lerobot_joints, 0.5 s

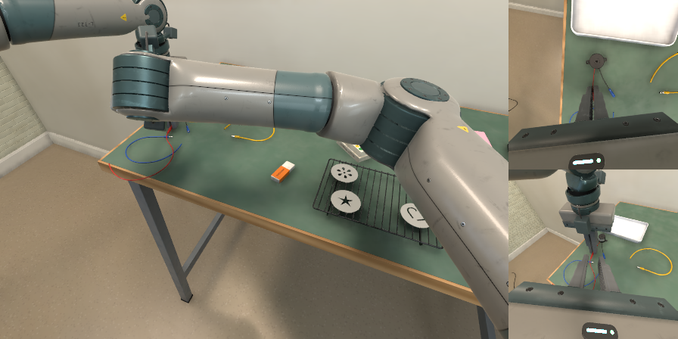R joints 90 -13 -81 95 -141 88 93, 596 311 106, 70 37 -62, 30 -93 -21, 24. L joints 111 44 -117 81 -73 80 -141, 689 359 14, 1 -1 -100, 11 -99 1, 4. Torso joints 551. Camera 136 20 430, 70 15 -69, 21 -98 0
{"right_j1.pos": 89.5, "right_j2.pos": -12.9, "right_j3.pos": -81.4, "right_j4.pos": 94.8, "right_j5.pos": -140.8, "right_j6.pos": 87.6, "right_j7.pos": 92.7, "right_grip.pos": 19, "left_j1.pos": 110.8, "left_j2.pos": 43.6, "left_j3.pos": -116.6, "left_j4.pos": 81.1, "left_j5.pos": -73.1, "left_j6.pos": 80.2, "left_j7.pos": -141.3, "left_grip.pos": 3, "t1.pos": 551.1}

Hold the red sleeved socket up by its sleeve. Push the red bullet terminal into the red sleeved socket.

{"right_j1.pos": 89.5, "right_j2.pos": -12.9, "right_j3.pos": -81.4, "right_j4.pos": 94.8, "right_j5.pos": -140.8, "right_j6.pos": 87.6, "right_j7.pos": 92.7, "right_grip.pos": 19, "left_j1.pos": 110.7, "left_j2.pos": 43.3, "left_j3.pos": -116.7, "left_j4.pos": 81.0, "left_j5.pos": -73.2, "left_j6.pos": 80.5, "left_j7.pos": -141.3, "left_grip.pos": 17, "t1.pos": 551.1}
